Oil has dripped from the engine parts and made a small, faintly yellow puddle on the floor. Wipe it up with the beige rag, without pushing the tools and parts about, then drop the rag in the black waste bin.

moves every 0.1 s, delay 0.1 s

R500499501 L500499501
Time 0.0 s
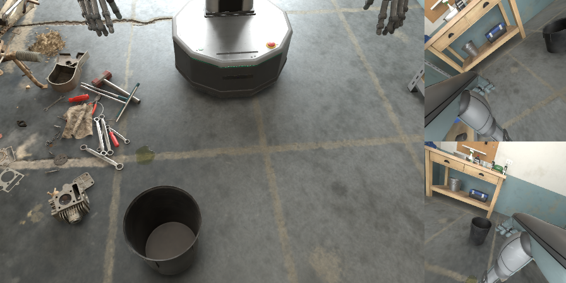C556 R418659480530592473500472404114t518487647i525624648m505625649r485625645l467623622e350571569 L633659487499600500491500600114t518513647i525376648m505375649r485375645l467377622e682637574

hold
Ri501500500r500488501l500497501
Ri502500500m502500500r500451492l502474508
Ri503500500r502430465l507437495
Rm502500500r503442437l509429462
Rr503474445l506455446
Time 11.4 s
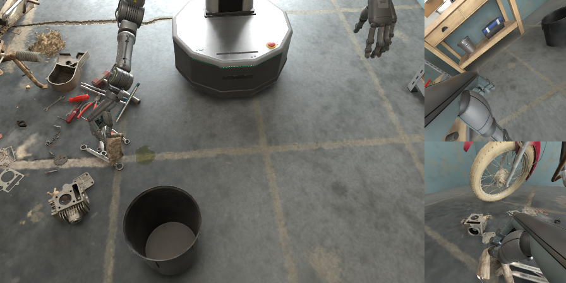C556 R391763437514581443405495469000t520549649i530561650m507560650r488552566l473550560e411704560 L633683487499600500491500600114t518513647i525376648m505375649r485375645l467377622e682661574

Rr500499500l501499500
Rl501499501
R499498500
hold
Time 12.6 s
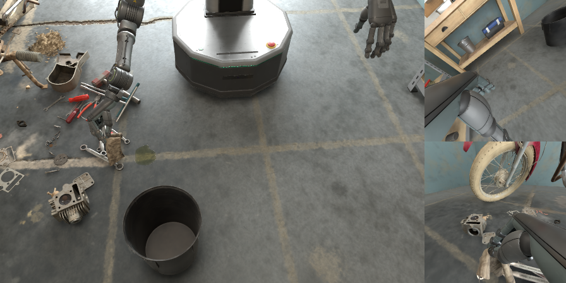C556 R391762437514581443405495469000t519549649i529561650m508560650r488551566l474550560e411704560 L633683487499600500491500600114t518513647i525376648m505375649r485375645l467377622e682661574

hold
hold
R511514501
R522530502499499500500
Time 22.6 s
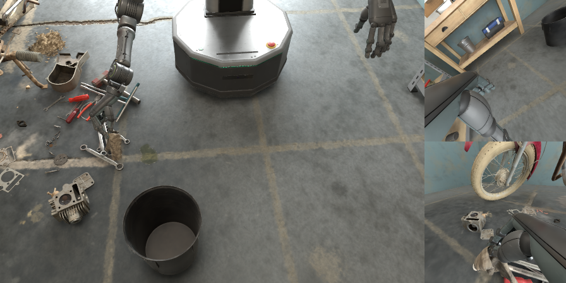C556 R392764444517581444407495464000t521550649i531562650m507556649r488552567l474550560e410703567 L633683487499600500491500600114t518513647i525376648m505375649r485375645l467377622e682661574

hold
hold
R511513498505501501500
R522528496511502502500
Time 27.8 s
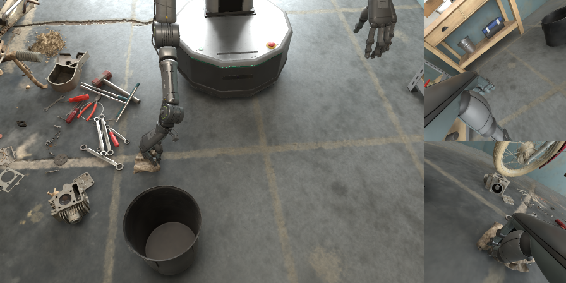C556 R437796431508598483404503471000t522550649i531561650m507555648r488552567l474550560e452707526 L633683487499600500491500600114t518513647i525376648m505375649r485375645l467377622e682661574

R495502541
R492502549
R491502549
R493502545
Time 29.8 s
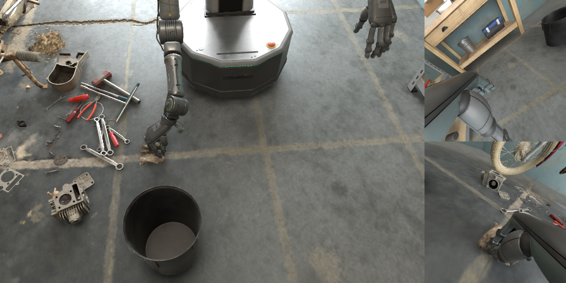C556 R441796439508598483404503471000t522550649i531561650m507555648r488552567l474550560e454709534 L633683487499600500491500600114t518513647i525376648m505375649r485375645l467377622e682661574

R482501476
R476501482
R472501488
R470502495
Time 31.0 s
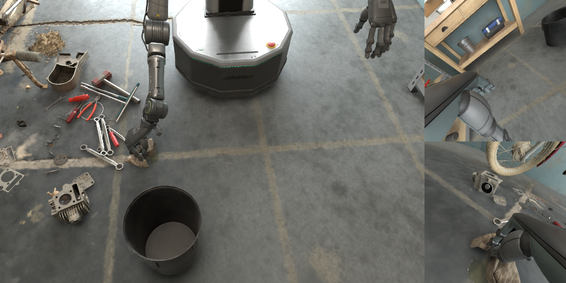C556 R420796440508598483404503471000t522550649i531561650m507555648r488552567l474550560e440709538 L633683487499600500491500600114t518513647i525376648m505375649r485375645l467377622e682661574

R492502532
R494502532
R500502530
R510502525
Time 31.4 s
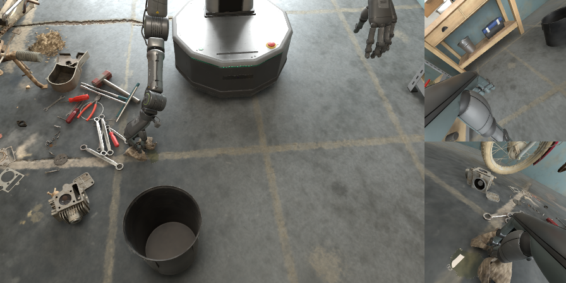C556 R418796449508598483404503471000t522550649i531561650m507555648r488552567l474550560e439711546 L633683487499600500491500600114t518513647i525376648m505375649r485375645l467377622e682661574

R519502518
R525502508
R527502498
R527502490
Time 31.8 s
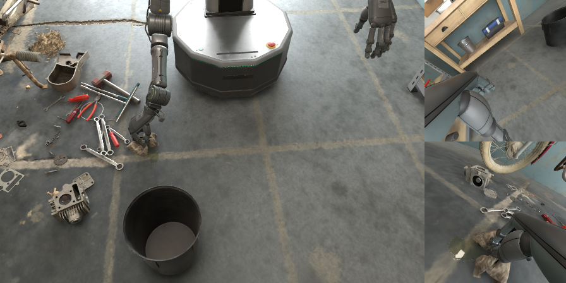C556 R423796455508598483404502471000t522550649i531561650m507555648r488552567l474550560e443712553 L633683487499600500491500600114t518513647i525376648m505375649r485375645l467377622e682661574

R525502484
R524502481
R521500480499500499500
R517491484497499498500
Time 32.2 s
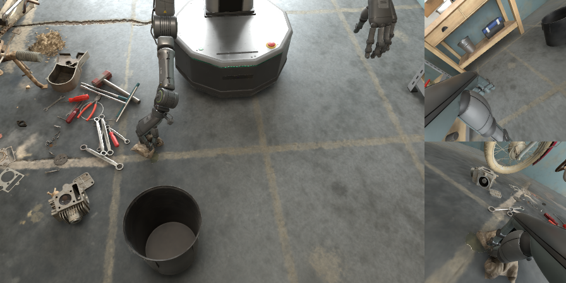C556 R432796450508598483404502471000t522550649i531561650m507555648r488552567l474550560e450712546 L633683487499600500491500600114t518513647i525376648m505375649r485375645l467377622e682661574

R512479490495497498500
R510462492491495497500t501538482i492479491m499486492
R511450492489493497500t500531487i493482493m499490494r499500499l500501499
R513444489488493496500t500528488i494483494m499491495
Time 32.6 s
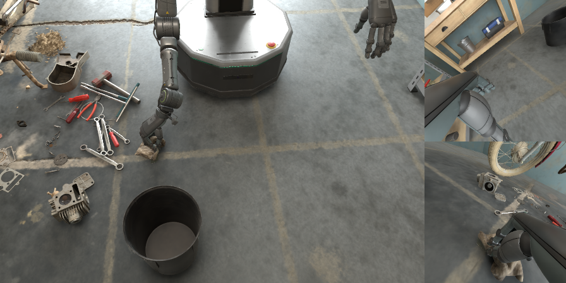C556 R437791446510597479405503468000t521550649i530561650m507555648r488552567l474550560e451713548 L633683487499600500491500600114t518513647i525376648m505375649r485375645l467377622e682661574

R515443486488493496500t500532485i493481492m499489493
R517445481488492496500t500536483i492480491m498487492l501500501
R519448478487492496500t501539480i491478490m499485491
R520451474486491496500t502540479i493476489m499485490
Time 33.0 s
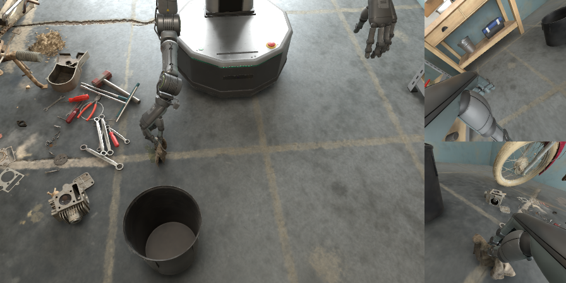C556 R442771441516593467409502460000t521550649i529563650m506555648r488552566l473550560e451713555 L633683487499600500491500600114t518513647i525376648m505375649r485375645l467377622e682661574

R522453471486491495500
R522456468486491496500
R523457466487492496500m498484490
R523459466487492496500t501536482i493478490m498486491
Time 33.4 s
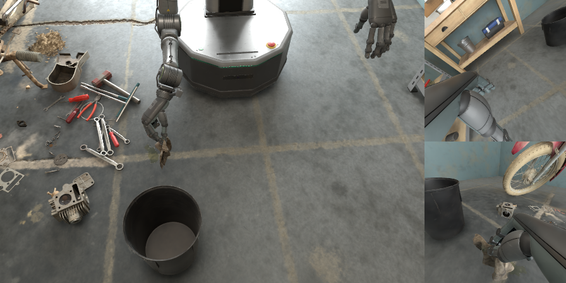C556 R450755430525586455413499450000t522550649i530563650m507555648r487552566l474550560e452713554 L633683487499600500491500600114t518513647i525376648m505375649r485375645l467377622e682661574

R523459466488493496500t500530486i494481492m499489493
R520464470489493496500t499522491i496484494m499492496l500500499
R517470476491494497500t499526489i495482493m499491495
R510481485t498520492i494486495m500494497
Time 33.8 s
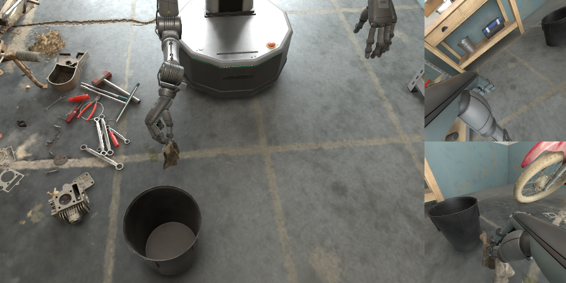C556 R459741418532578446418495443000t522550649i532563650m506555648r487552566l474550560e453712547 L633683487499600500491500600114t518513647i525376648m505375649r485375645l467377622e682661574

Rl501500500
R501497498499500499500
hold
R499500501
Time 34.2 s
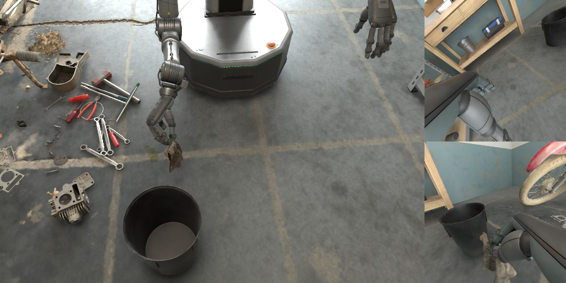C556 R461736414535575444420493441000t522550649i531562650m506555648r488552566l474550560e453712545 L633683487499600500491500600114t518513647i525376648m505375649r485375645l467377622e682661574

R499500501499500500500l500499501
R495502507499497501500
R488505515499493503500
R477510528499488506500l501500500
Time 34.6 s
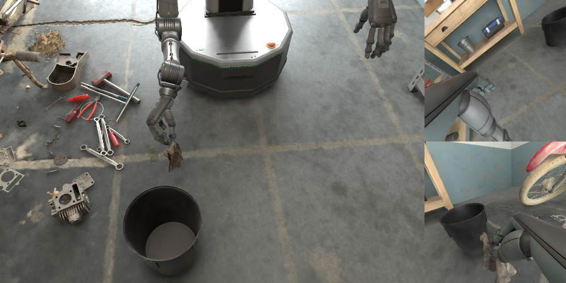C556 R461736415536574443420493440000t522550649i531562650m506555648r487552566l473550560e453712546 L633683487499600500491500600114t518513647i525376648m505375649r485375645l467377622e682661574

R468514538499485508500
R462517546499482509500t499523491i494485494m500493496
R461517549499480509500t499527489i493483494m500491495
R460518550499479509500t500531486i492481492m499489493
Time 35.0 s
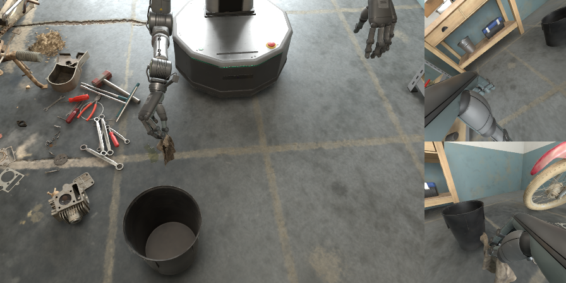C556 R450742428538577450434485427000t522550649i531562650m507555648r487552566l474550560e435712562 L633683487499600500491500600114t518513647i525376648m505375649r485375645l467377622e682661574

R461518550500479508500t500534484i492479491m498487492
R460518550500479509500t500538481i491478491m496485491
R460517551500479509500t501541479i493475489m497485490
R459517551500479510500
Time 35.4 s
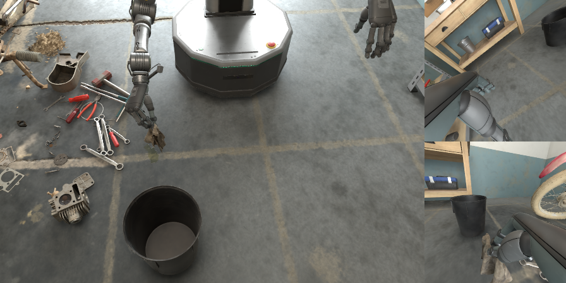C556 R437748446541582460456479413000t523549649i528564651m507553648r487552566l474550560e416705577 L633683487499600500491500600114t518513647i525376648m505375649r485375645l467377622e682661574

R459516551500480511500i492475489m498487491
R461517549500481512500
R463518547500482512500t500537481i492477490m498488492
R468520540500484510500t500540479i492475489m498487491
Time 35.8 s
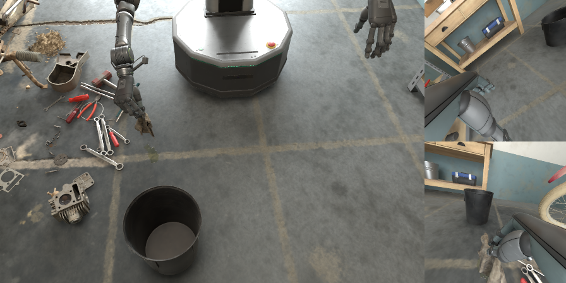C556 R423754464538587469481474405000t523550649i530563651m507553647r487552566l474550560e401696589 L633683487499600500491500600114t518513647i525376648m505375649r485375645l467377622e682661574

R473522530499486509500i491476489
R482529517498489507500t500540479
R491539504497492505500t500534484i493478491m499490494
R501547491496495502500t500535483
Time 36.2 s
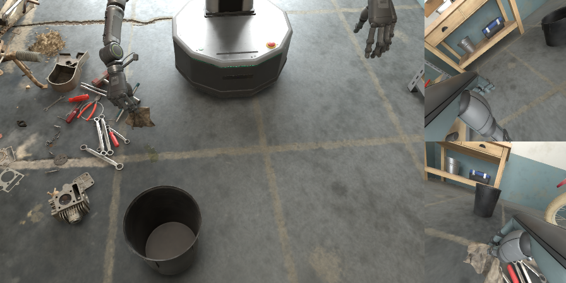C556 R415761474533590473498472404000t523550649i530563651m507553647r487552566l474550560e396692592 L633683487499600500491500600114t518513647i525376648m505375649r485375645l467377622e682661574

R509550480496496501500t500534484
R514550474495497501500t500536482i493477490m499489493
R517549470494497502500t501540480i492475489m499488492
R517547471494498503500t501540479i492475489
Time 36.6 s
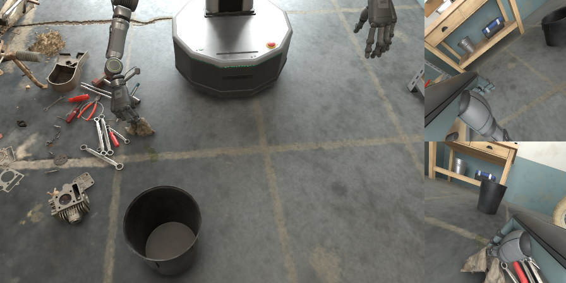C556 R416778468534590471504468405000t522550649i530563651m506552647r487552566l474550560e405700581 L633683487499600500491500600114t518513647i525376648m505375649r485375645l467377622e682661574

R515543472493499504500
R512537476493500505500
R507524484i491476489
R504512492
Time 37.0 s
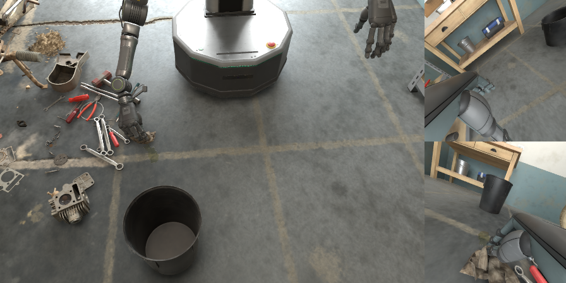C556 R421794458531588464506460409000t523550649i531563651m507553647r487552566l474550560e415706564 L633683487499600500491500600114t518513647i525376648m505375649r485375645l467377622e682661574

Rt499534484i492479491m499490494
R500503500t499533485
Rt499536482i491477490m499489493
Rt500539479i487478490m499488492
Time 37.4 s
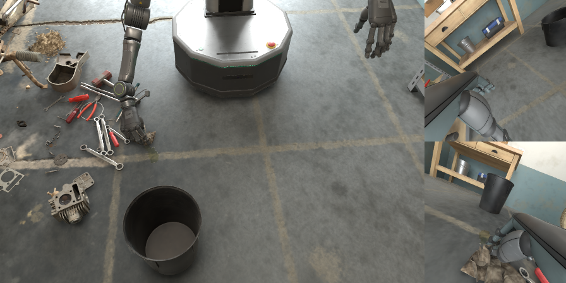C556 R422796456530588462507458409000t523551648i535562650m506552646r487552566l474550560e417706560 L633683487499600500491500600114t518513647i525376648m505375649r485375645l467377622e682661574

R495502497t501539480i489476490
R489501491
R488501488
R492501489
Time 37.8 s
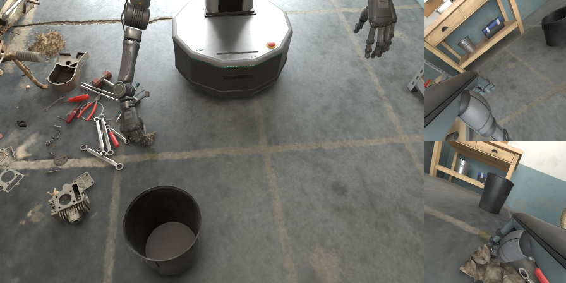C556 R421796455530588462507458409000t523552648i531564651m507553646r487552566l474550560e417706559 L633683487499600500491500600114t518513647i525376648m505375649r485375645l467377622e682661574

R502501494i491474489
R512500498
R522500502
R528500505
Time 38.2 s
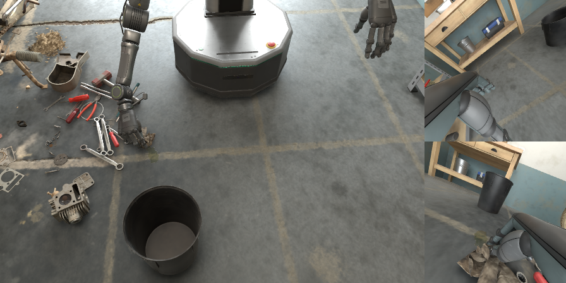C556 R421796452530588462507459409000t524551648i532564651m507552646r487552566l474550560e417706555 L633683487499600500491500600114t518513647i525376648m505375649r485375645l467377622e682661574

R527500505i489475489
R522500503
R510500498
R499500492
